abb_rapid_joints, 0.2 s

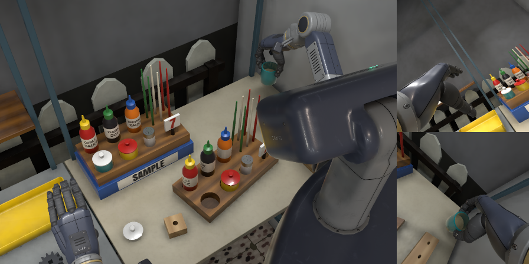R joints 75 54 -32 65 45 -79 -29, 447 -635 189, 0 -1 -100, 97 -23 0, 44, tips 15 12 124, 24 71 126, 6 72 125, -10 41 57, -22 41 52. L joints -46 -10 41 111 82 -24 -71, 507 79 255, 75 -44 -50, -43 25 -87, 96, tips 15 12 123, 21 -106 124, 4 -106 125, -13 -107 122, -28 -104 102. Torso joints 640. Base. Camera 2 336 1070, 39 -54 -75, -81 -59 0
T_ROB_R: MoveAbsJ [75.1,53.9,-32.0,64.7,45.3,-78.9,-29.2], vmax, fine, tool0;
T_ROB_R: g_MoveTo 44.4;
T_ROB_R: Set_thumb [15.2,11.9,124.3];
T_ROB_R: Set_index [24.5,71.1,125.6];
T_ROB_R: Set_middle [6.2,71.5,125.2];
T_ROB_R: Set_ring [-9.9,41.4,56.8];
T_ROB_R: Set_little [-21.6,40.9,51.7];
T_ROB_L: MoveAbsJ [-46.2,-9.6,41.5,111.5,82.2,-23.9,-71.3], vmax, fine, tool0;
T_ROB_L: g_MoveTo 96.0;
T_ROB_L: Set_thumb [15.0,12.0,123.1];
T_ROB_L: Set_index [21.1,-105.7,124.2];
T_ROB_L: Set_middle [4.0,-106.3,125.3];
T_ROB_L: Set_ring [-12.5,-106.9,121.6];
T_ROB_L: Set_little [-28.1,-104.4,102.2];
Set_torso [640.2];
Set_base [0.0,0.0,0.0];

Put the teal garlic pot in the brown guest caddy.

T_ROB_R: MoveAbsJ [75.5,56.7,-30.6,68.3,51.3,-87.2,-34.3], vmax, fine, tool0;
T_ROB_R: g_MoveTo 29.4;
T_ROB_R: Set_thumb [17.4,35.2,120.4];
T_ROB_R: Set_index [22.6,57.8,122.5];
T_ROB_R: Set_middle [5.5,61.2,122.0];
T_ROB_R: Set_ring [-9.9,42.3,55.9];
T_ROB_R: Set_little [-21.6,41.7,50.8];
T_ROB_L: Set_middle [4.0,-106.2,125.3];
Set_base [-0.1,-0.1,0.0];
